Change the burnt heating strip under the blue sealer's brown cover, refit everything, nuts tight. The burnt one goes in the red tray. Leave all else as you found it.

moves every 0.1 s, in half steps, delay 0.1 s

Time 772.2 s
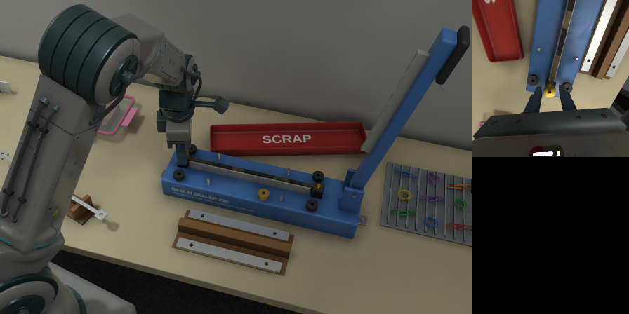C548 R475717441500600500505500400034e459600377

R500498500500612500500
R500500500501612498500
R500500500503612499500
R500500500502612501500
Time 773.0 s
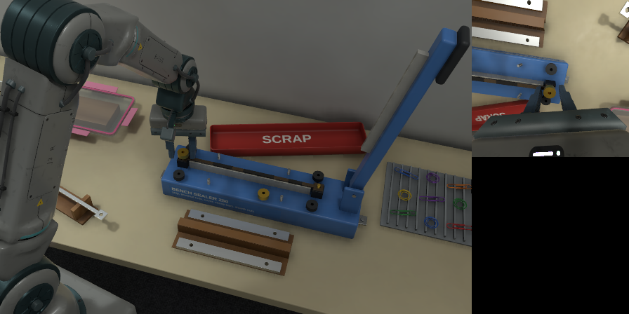C548 R475717441500600500401500514034e447597383

R500500500502612501500
R500498500502612501500
R500500500500612500500
R500500500500612500500
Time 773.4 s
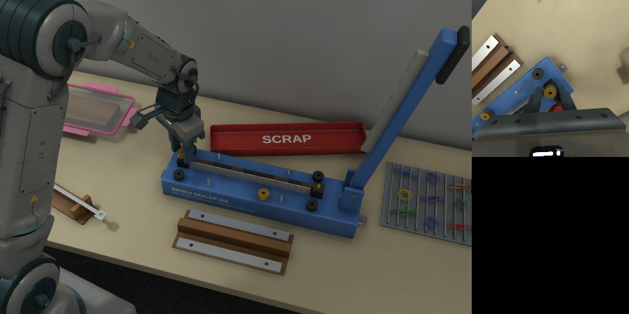C548 R475717441500600500443500582034e442597386

R500500500502612501500
R500500500502612501500
R500500500502612501500
R500500500500612500500
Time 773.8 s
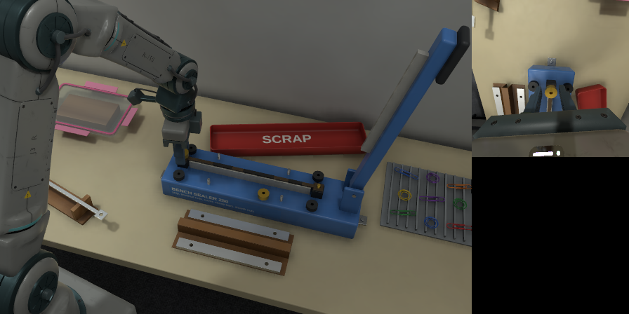C548 R475717441500600500522500598034e438597388

R498500499500612500500
R500500500500610500500
R500500500502610501500
R500500500502612501500
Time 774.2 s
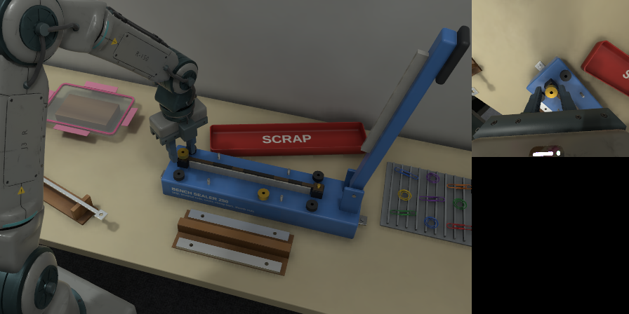C548 R475717441500600500586500551034e432598392

R499500497500612500500
R500500500500612500500
R500502500500612500500
R500500500502604501500
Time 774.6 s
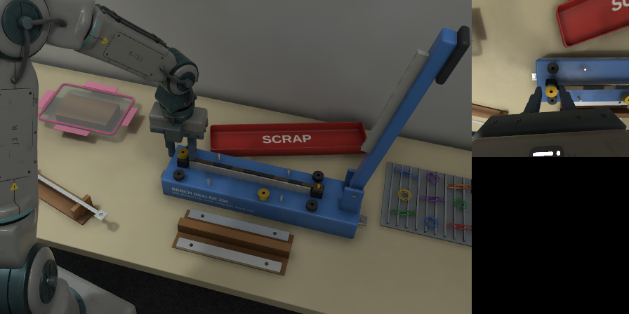C548 R475717441500600500596500471034e427600395

R500500500502566501500
R500500500500526500500
hold
hold
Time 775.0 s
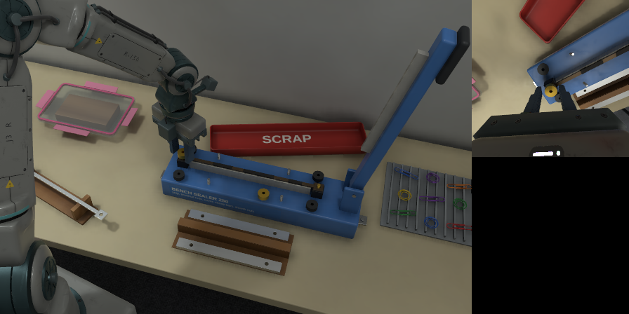C548 R475717441500600500577500436034e423601398

R500500500500498500466
hold
hold
hold
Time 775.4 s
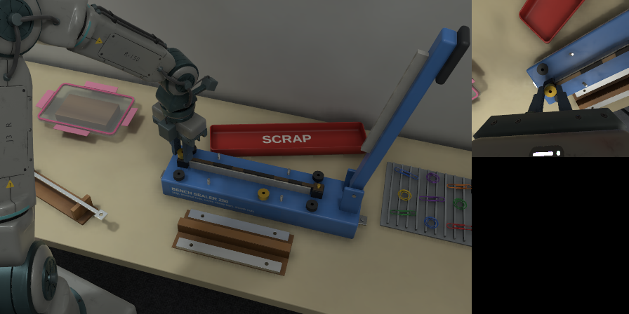C548 R475717441500600500577500436024e423601398

R499500502500492500500
R499500502500454500500
R499500502500412500500
R499500502500392500500
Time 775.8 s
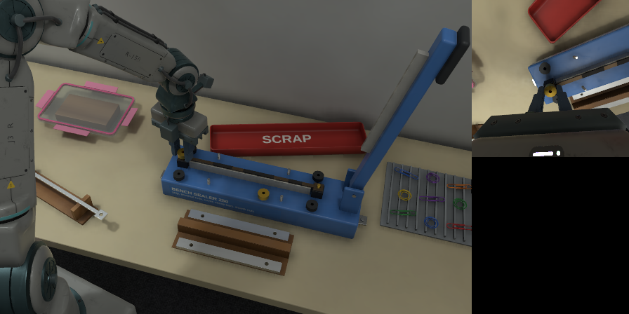C548 R475717441500600500589500454024e424601397

R499500502500386500500
R497500501500386500500
R497500501498386499500
R497500503498384499500
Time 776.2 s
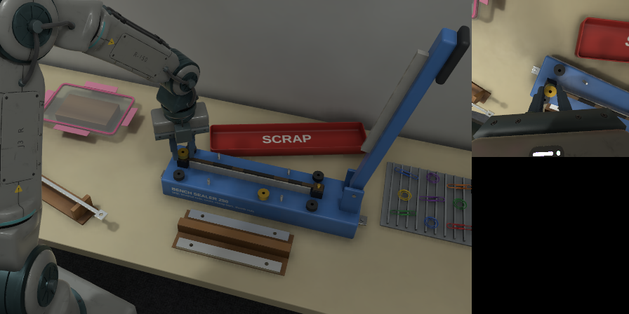C548 R476717441500600500594500533024e430599394

R495500502500384500500
R495500502500386500500
R496500500500386500500
R494500499500386500500
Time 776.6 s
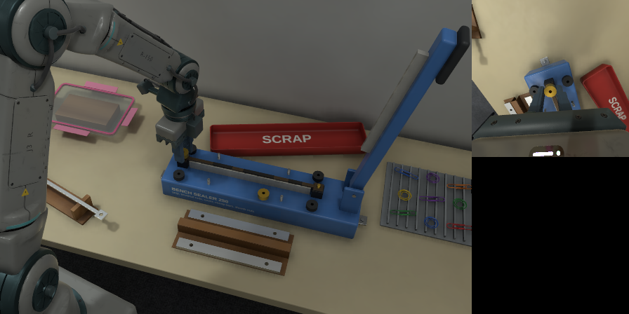C548 R476717441501600500539500592024e435598390

R494500499499386502500
R494500499497386501500
R493500497497384501500
R493500497497384501500
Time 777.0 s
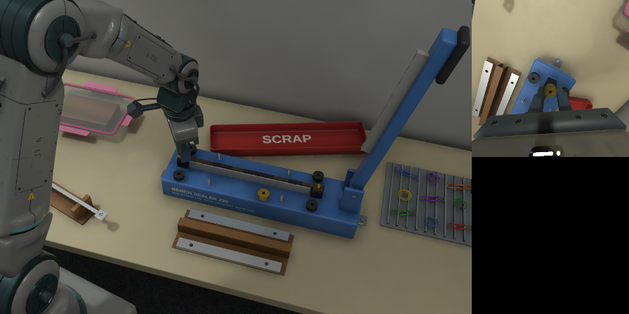C548 R476717442501600501459500591024e440597387

R493500497497386501500
R494500495496386500500
R495500496496386498500
R496500494496386498500
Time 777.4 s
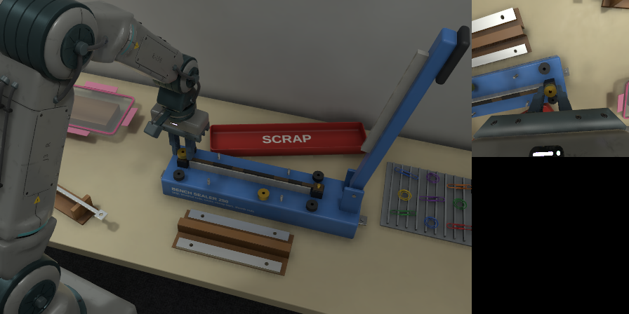C548 R475717442500600501405500532024e445597384

R496500494498386499500
R496500494496386498500
R498500495496386498500
R498500495498386499500
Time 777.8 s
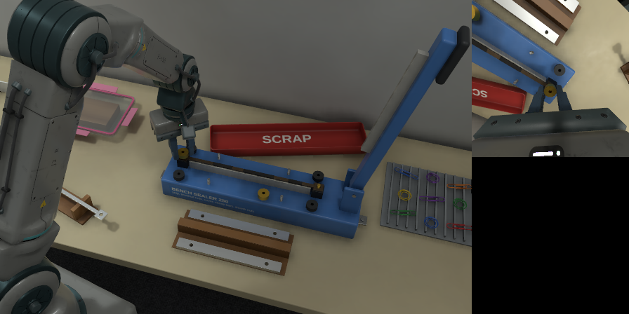C548 R475717442500600500412500452024e449598382

R498500495497384501500
R500500496498384499500
R500500496498386499500
R502502496498388499500
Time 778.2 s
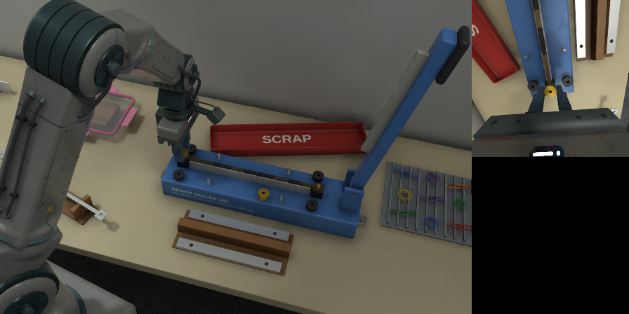C548 R475717442500600501477501403024e455598379

R501502498496388498500
R501502498496386498500e539514483
R501502498497386501500
R501502498497388501500
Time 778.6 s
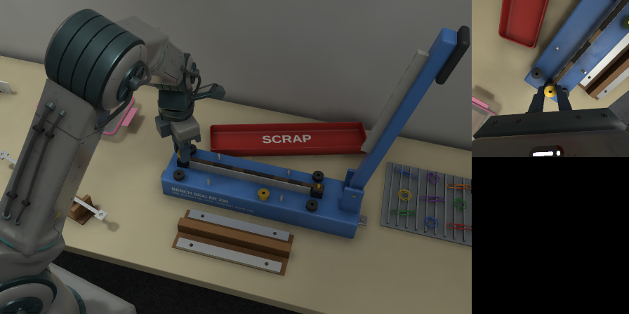C548 R475717441500600500556500417024e461600375

R500502500498394499500
R500502500498432499500
R500502500500474500500
hold
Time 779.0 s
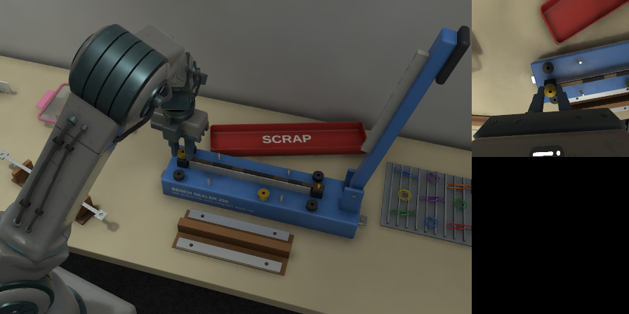C548 R475717441500600500593500463024e468603372

hold
R500502500500500500510
hold
hold
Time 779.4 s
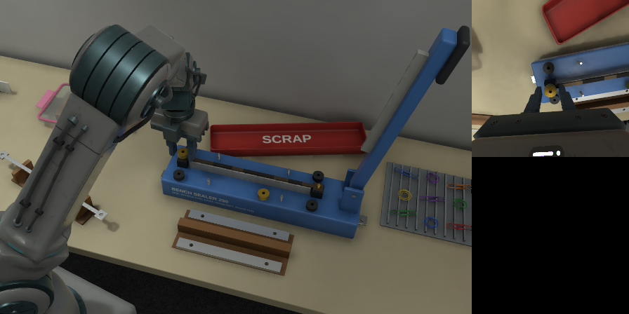C548 R475717441500600500593500464034e468603372

R500500500
R500500500500508500500
R500500500500546500500
R500500500500588500500
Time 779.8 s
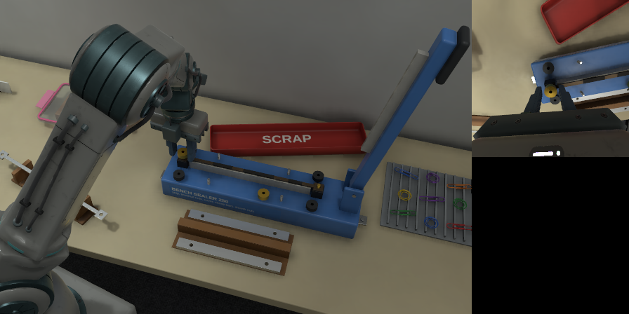C548 R475717441500600500591500458034e468603372

R499498502503608499500
R499498502503612499500
R500498500500612500500
R500500500500612500500
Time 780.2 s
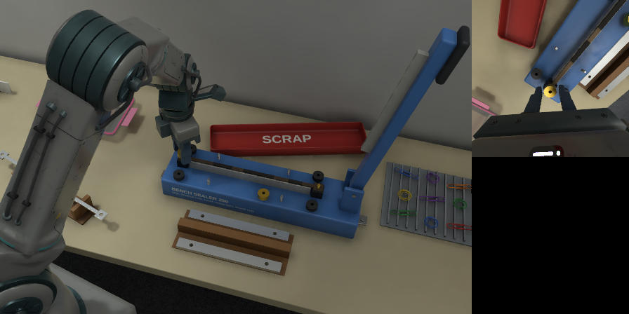C548 R475717441500600500535500406034e461600375

R500500500502612501500
R500500500502612501500
R500500500500612500500
R500500500500612500500
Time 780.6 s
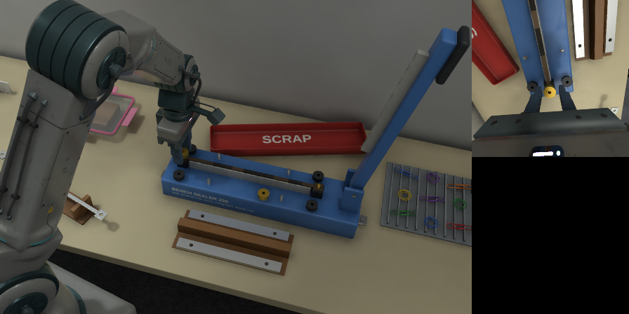C548 R475717441500600500455500411034e455599379

R500498500503612499500
R500498500502612501500
R500500500500612500500
R500500500500612500500
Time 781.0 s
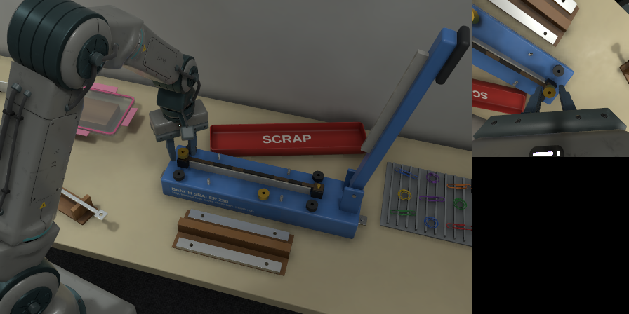C548 R475717441500600500404500472034e450598381

R499500502502612501500
R500500500502612501500
R500500500500612500500
R500500500500612500500
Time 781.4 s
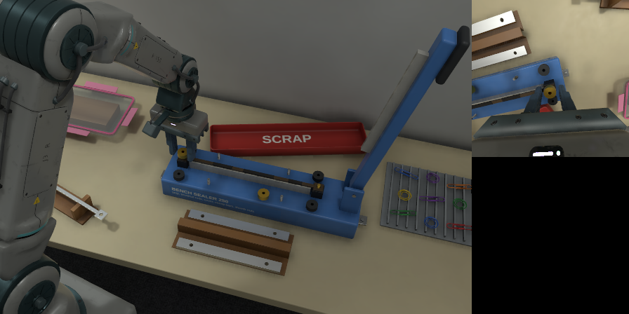C548 R475717441500600500415500552034e445597384

R500500500502612501500
R500500500502612501500
R500500500502612501500
R499500502500612500500
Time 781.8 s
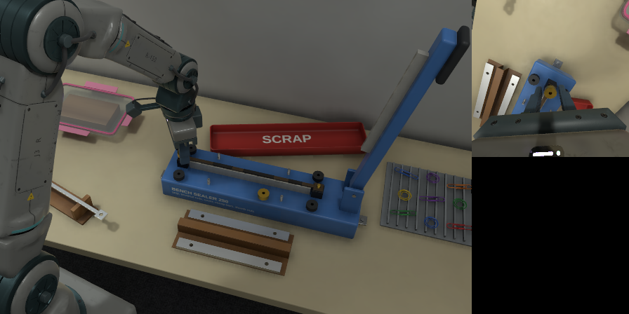C548 R475717441500600500480500598034e440597387

R500500500500612500500
R500500500502612501500
R500500500502612501500
R500500500500612500500
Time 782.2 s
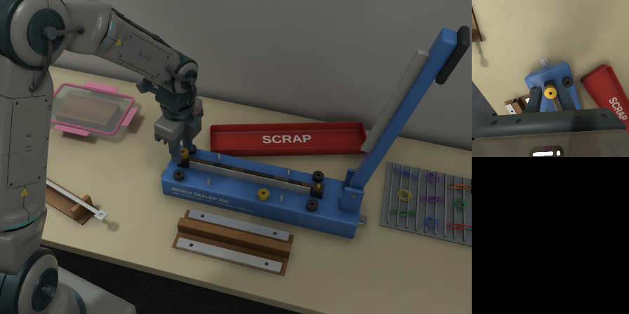C548 R475717442500600500559500581034e435598390

R500500500500612500500
R498500499502612501500
R500500500502612501500
R500502500500612500500
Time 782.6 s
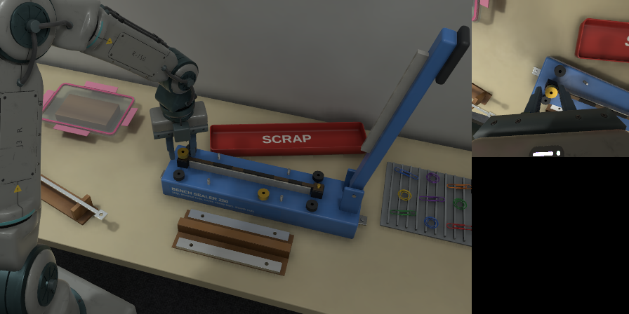C548 R475717441500600500598500522034e429599394

R500502500500612500500
R500500500500604500500
R500500500500566500500e476510518
hold
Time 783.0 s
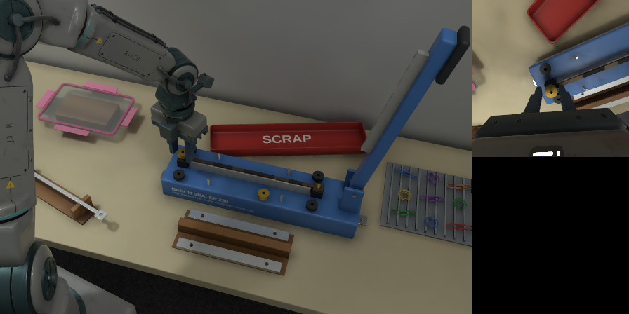C548 R475717441500600500580500440034e423601398

hold
hold
R500500500500500500466
hold
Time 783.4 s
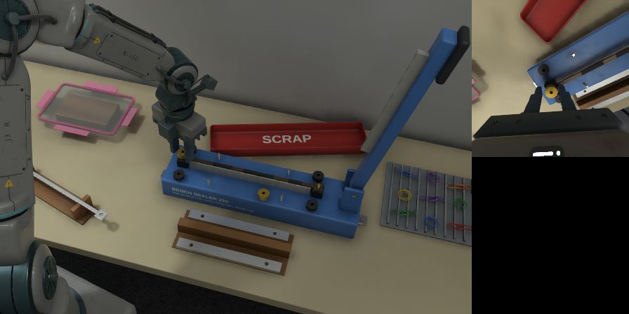C548 R475717442500600500577499436029e422602399

hold
hold
R497500501502492501500
R497500501500454500500
R497498501499412502500
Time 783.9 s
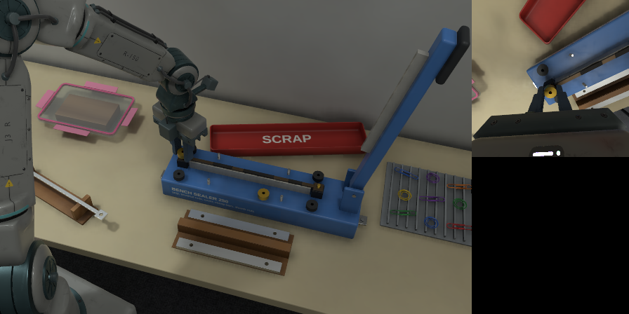C548 R475717441501600500578500438024e422602399

R497498501499390502500
R497498501500386500500
R497498503500386500500
R497498503500386500500
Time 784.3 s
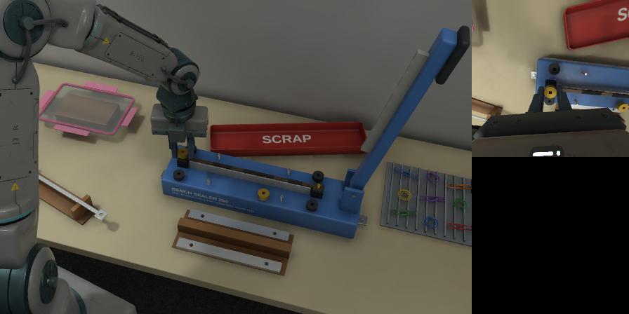C548 R475717441500600500600500504024e427600395

R497498503500386500500
R497498503500386500500
R497498503500386500500
R497498501500386500500
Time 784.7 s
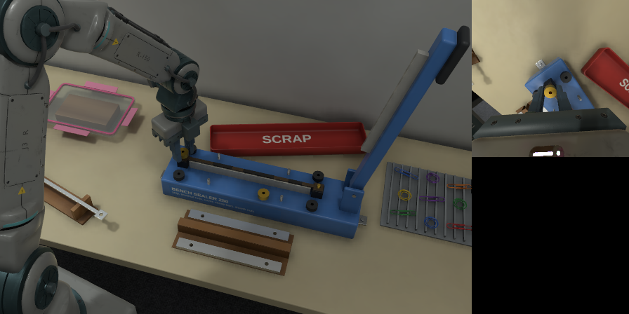C548 R475717441500600500565500576024e433598392

R497498501500386500500
R497498501498386499500
R497498501498386499500
R497498501500386500500
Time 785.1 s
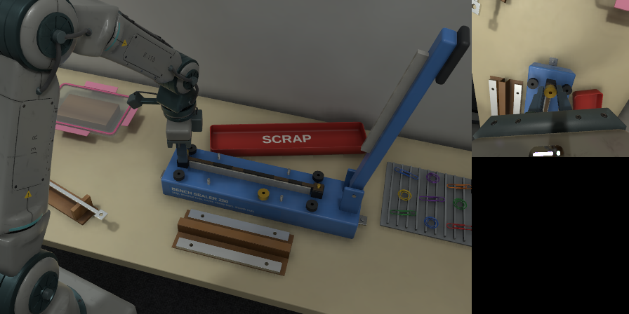C548 R475717441500600500488500599024e438598389

R497498501500386500500
R497498501498386499500
R497498501498386499500
R497498501498386499500
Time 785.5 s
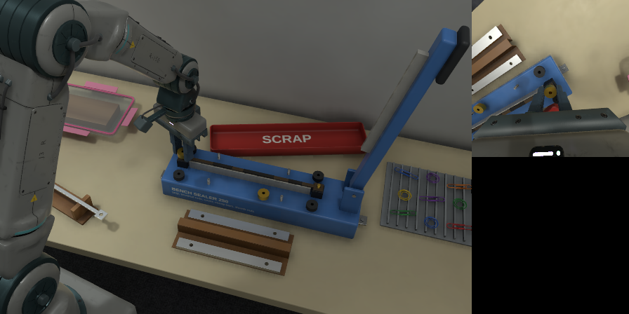C548 R475717442500600500419500559024e443597386

R497498501498386499500
R497500501498386499500
R497500501498386499500
R498500499498388499500
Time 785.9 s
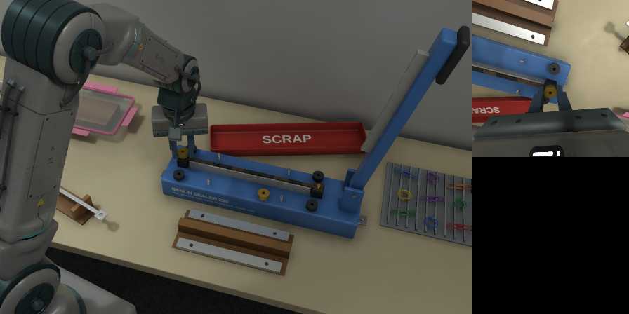C548 R475717442500600500402500480024e448598383

R498500499498388499500
R498500499500386500500
R498500499500386500500
R500500500498388499500
